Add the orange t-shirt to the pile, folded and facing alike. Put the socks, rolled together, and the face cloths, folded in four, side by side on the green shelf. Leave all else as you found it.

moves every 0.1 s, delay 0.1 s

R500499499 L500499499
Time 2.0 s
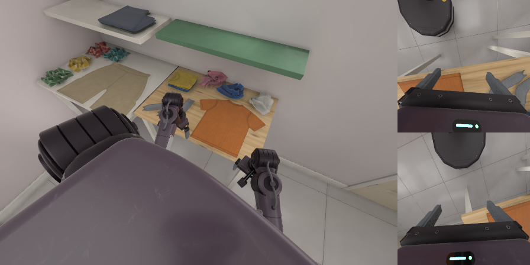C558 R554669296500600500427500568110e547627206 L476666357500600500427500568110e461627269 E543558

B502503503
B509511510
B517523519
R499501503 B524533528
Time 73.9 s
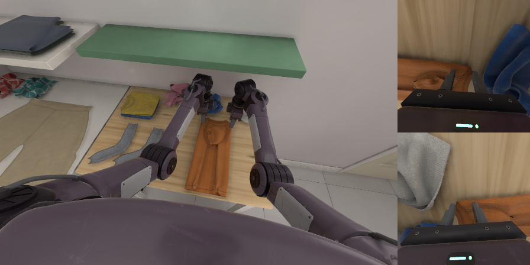C556 R544655368492600495482494402041e552605281 L510655375506600493518506598041e471605295 E510556

L500500499499500500500
R500499498500500500500
hold
L499499499
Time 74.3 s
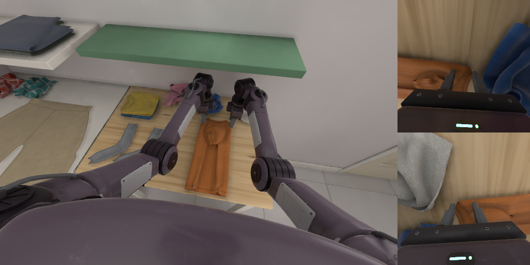C556 R544655369492599492483491402041e552603283 L510655376505599490518509598041e472603297 E510556

R500500499 L499500499
R499503499500500499500 L499503500500500501500
R499506500499500498500 L499506500500501502500
R499507500499500498500 L499506500500501503500
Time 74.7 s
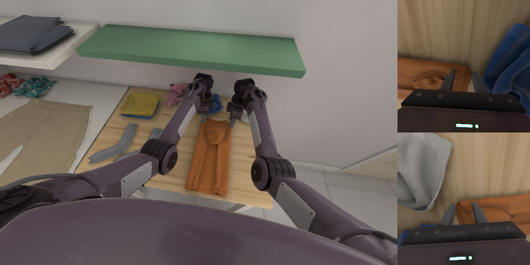C556 R544656369492599492483491402041e552603283 L510656376505599490518509598041e472603297 E510556

R499506500499500498500 L500506500
R499503499 L500503499499500501500
L499500498
L499499498500500500497
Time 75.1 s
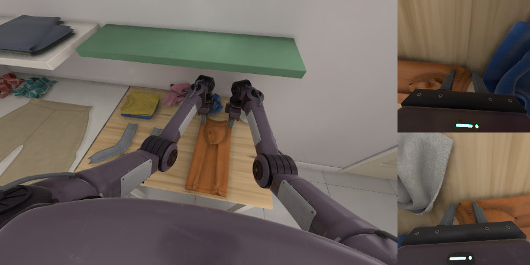C556 R544659369495599490482490402041e553601285 L510659377501599489519511598041e472601299 E510556

hold
L500499499501500500496
L500499499500500500509
L499499499500500500500
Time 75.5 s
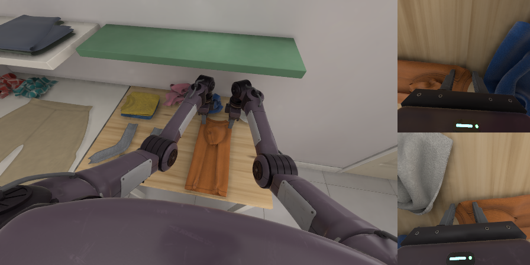C556 R544659369495599490482490402041e553601285 L510659377501599489519510598038e472601299 E510556

hold
L499499498
hold
hold
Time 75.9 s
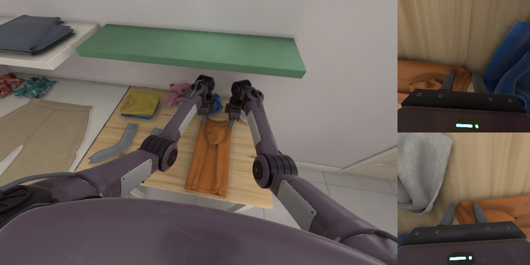C556 R543659369495599490482490402041e553601285 L510659377501599489519510598040e472601299 E510556

hold
R500500498 L500500498
R500501498 L500501498
R500501498 L500502498
R500501498500500500497 L499503498
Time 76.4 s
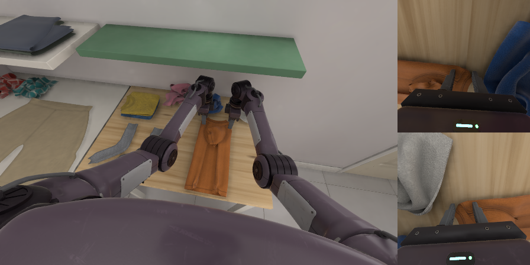C556 R543659369495599491482490402041e553602285 L510660376501599489519510598040e472601299 E510556

R500501498500500500509 L499503498
R500501499
R500502499 L499503498
hold
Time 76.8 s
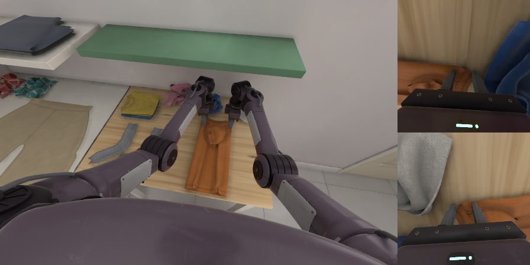C556 R544660370495599490482490402037e553601285 L510660377502599490519510598039e472601299 E510556

hold
hold
R500501499
hold
hold
R500502499500500500496 L499503498499500500495
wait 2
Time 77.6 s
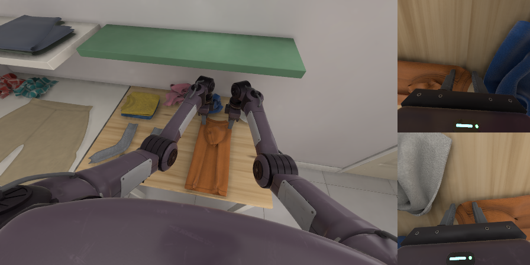C556 R544660370495599491482490402039e554601286 L510660377502599489519510598039e472601300 E510556

hold
hold
R500503498
R500503498500500500496 L499504498500500500496
hold
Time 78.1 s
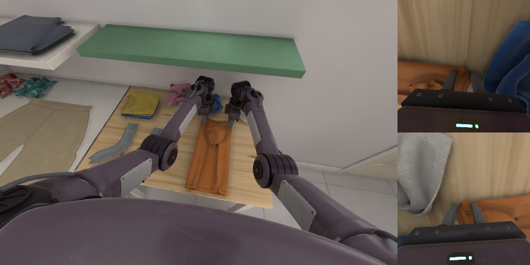C556 R544660370495599491482490402035e554601286 L510660377502599489519510598035e472601300 E510556

L499503498
R499503498
R499503498499500501495 L499503498500500501495
hold
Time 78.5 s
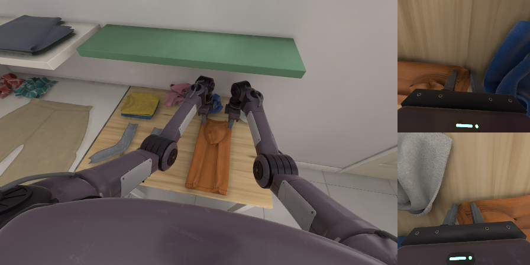C556 R544660370495599491482490402027e554601286 L510660377502599489519510598026e472601300 E510556

R500503498500500500500
hold
R500503498500500500495 L499503499500500500495
L500504499
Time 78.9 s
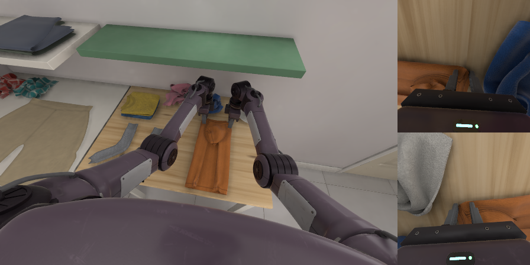C556 R544660370495599491482490402023e554601286 L510660377501599489519510598022e472601300 E510556

hold
hold
R500504498500500500495 L499503499500500499495
hold
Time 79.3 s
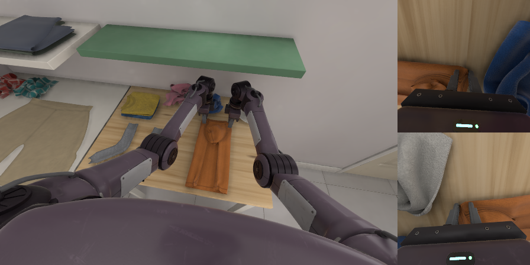C556 R544660370495599491482490402018e554601286 L510660377501599489519511598018e472600301 E510556

L499504499
R500503498
R500503498500500500494 L500504498500500500495
hold
L499505499
